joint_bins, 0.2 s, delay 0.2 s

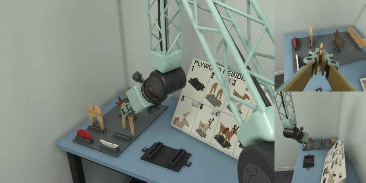R joints 40 51 129 -19 -49 1, 711 -457 146, 71 -26 -66, -35 -94 -1, 5. Torso joints 162. Camera -16 448 845, 53 -71 -47, -82 -56 -8

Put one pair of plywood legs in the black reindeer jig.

117 128 133 167 124 130 0 128
